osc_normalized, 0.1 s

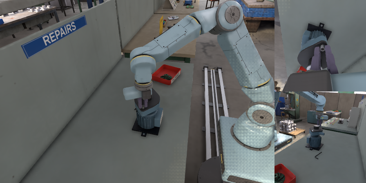R 535 135 187, 0 1 -100, 85 53 1, 12. Camera 388 629 648, 26 -75 -61, -96 -29 -6

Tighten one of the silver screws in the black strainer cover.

[0.000, 0.007, 0.000, 0.000, -0.001, -0.317, 0.81]
